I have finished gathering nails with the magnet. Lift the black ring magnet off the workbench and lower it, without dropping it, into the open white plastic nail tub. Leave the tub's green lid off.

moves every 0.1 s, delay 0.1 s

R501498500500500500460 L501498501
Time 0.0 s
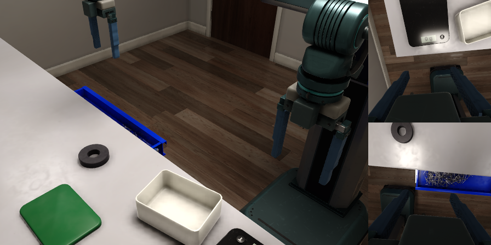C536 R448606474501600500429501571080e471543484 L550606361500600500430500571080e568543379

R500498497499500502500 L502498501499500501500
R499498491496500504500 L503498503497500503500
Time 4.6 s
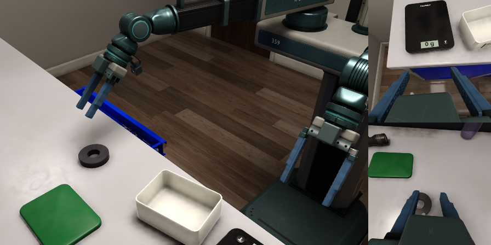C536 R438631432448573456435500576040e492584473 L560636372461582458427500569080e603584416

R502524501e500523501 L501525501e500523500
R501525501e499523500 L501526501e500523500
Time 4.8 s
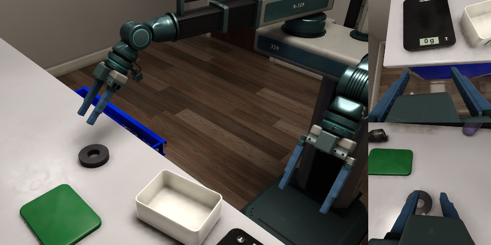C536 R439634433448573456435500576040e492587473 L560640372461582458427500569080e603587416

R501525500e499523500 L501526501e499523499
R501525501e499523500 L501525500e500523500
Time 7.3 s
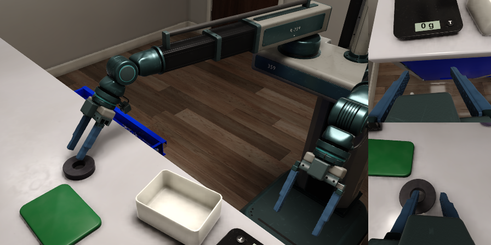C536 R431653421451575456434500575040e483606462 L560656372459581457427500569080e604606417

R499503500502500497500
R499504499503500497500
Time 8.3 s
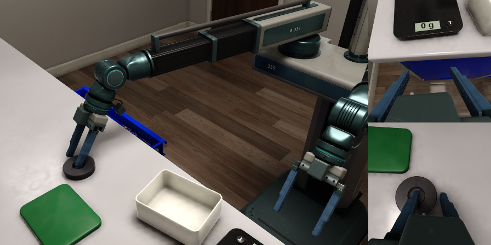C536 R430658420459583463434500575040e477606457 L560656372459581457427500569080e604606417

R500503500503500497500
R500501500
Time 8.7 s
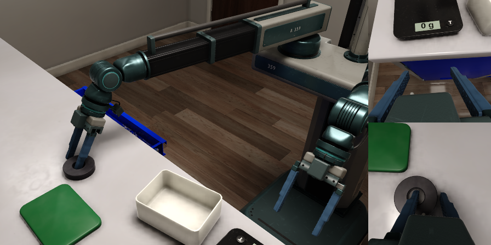C536 R430660420462586466434500575040e474606455 L560656372459581457427500569080e604606417

R501498501500500500460
hold
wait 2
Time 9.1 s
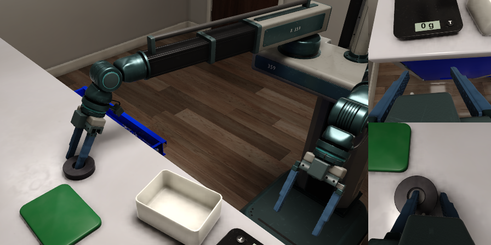C536 R430660420462586466434500575040e474606455 L560656372459581457427500569080e604606417

hold
hold
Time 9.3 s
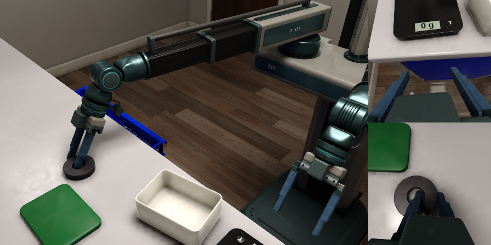C536 R430660420462586466434500575029e474606455 L560656372459581457427500569080e604606417

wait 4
R500498500
hold
hold
R500496500 L500496501
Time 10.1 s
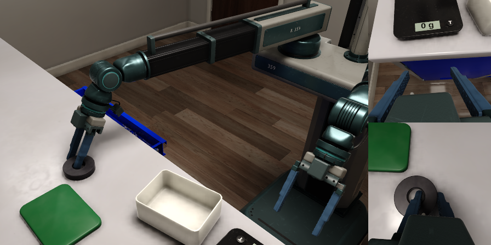C536 R430660420462586466433500575029e474606455 L560656372459581457427500569080e604606417

R500490500e499492500 L500490501e499492500
R501481500e500484500 L501482500e500484500
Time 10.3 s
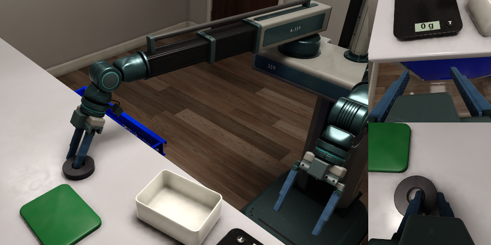C536 R429659419462586466434500575029e474605455 L560656372459581457427500569080e603605417

R502473501e502479502 L502474500e501479501
R502467501e504476504 L502469501e502476502
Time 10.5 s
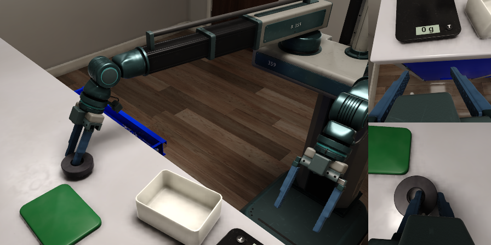C536 R429655419462586466434500575029e474602454 L560652372459581457427500569080e603602417

R501467501e504477504 L501468501e502477503
R501469501e501477502 L501471501e500477501
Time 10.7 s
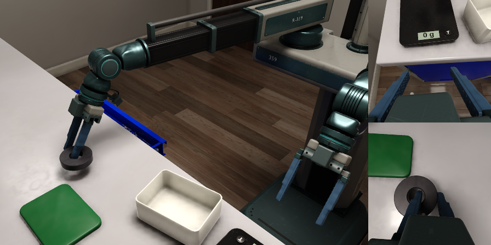C536 R429650419461585465434500575029e475597455 L560646372459580456427500569080e604597417

R501471500e499477500 L500473500e499477499
R501476500e497477498 L501478500e497477497
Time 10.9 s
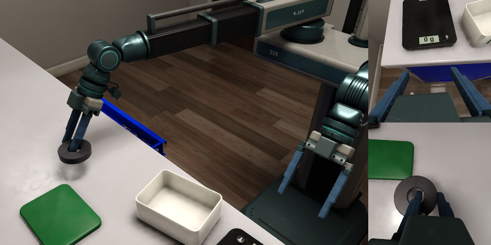C536 R429644420460585465434500575029e475592455 L560641372458580456427500569080e604592418

R501484500e496485497 L501485501e497485497
R501493501500500499500 L501494501
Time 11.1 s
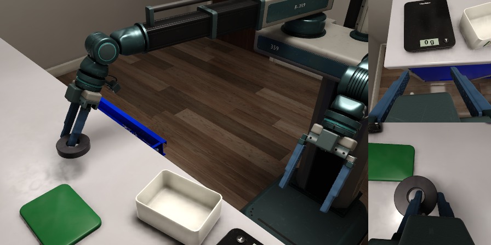C536 R429640419461586466434500575029e475587455 L560637372459581457427500569080e604587417

hold
hold
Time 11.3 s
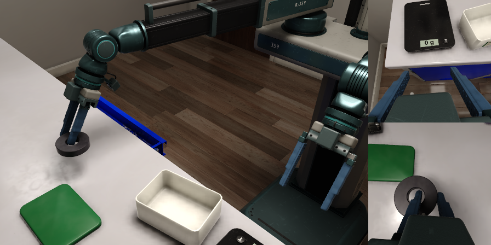C536 R429640419462586466434500575029e474586455 L560637372460581457427500569080e603586417

hold
R503497500
R509497495
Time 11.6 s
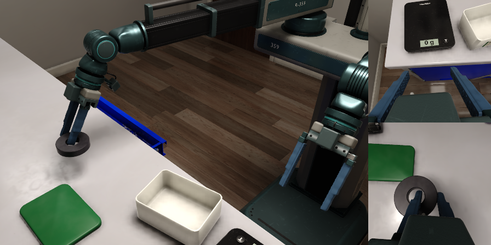C536 R429640420462586466434500575029e474586455 L560637372459581457427500569080e603586417

R517497490499499500500
R528496484499497501500
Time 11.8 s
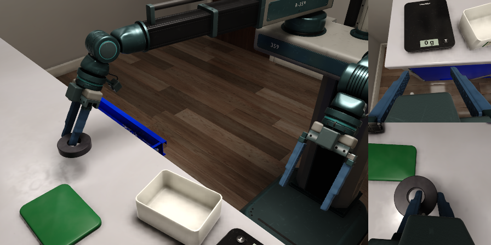C536 R431640418462586465433500575029e475586454 L560637372459581457427500569080e603586417

R537496479499497501500
R545496474499496501500
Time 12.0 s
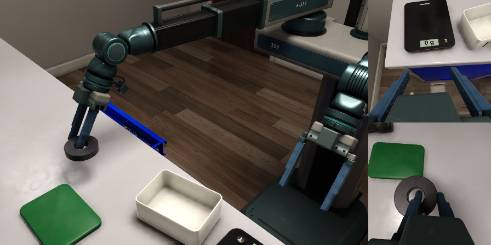C536 R438640414462585464432500573029e480586452 L560637372459581457427500569080e604586417

R549496472499496500500
R550496471499496500500
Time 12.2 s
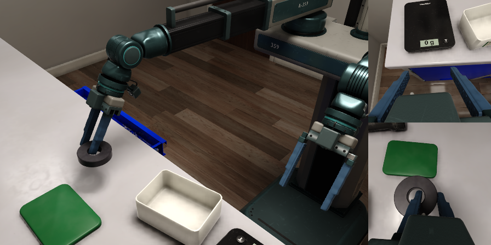C536 R447639409462585463430500571029e488586449 L560637372459581457427500569080e604586417

R550496471499496500500
R551496471498495501500
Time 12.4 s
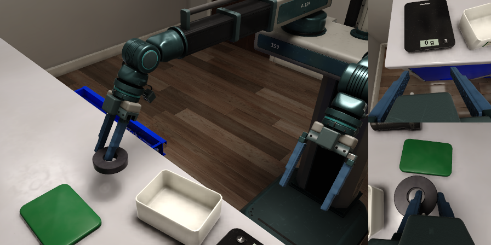C536 R457639403463585461428500569029e497586445 L560637372459581457427500569080e603586417

R551496471498495501500
R551496471499496500500
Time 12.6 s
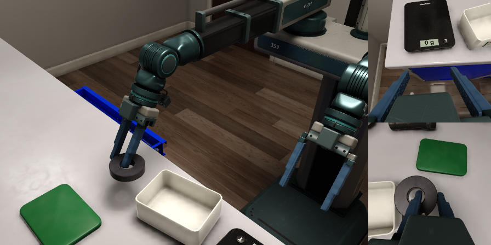C536 R468639397464584459426500567029e505586441 L560637372459581457427500569080e603586417

R549497472499496500500
R546496473499496501500
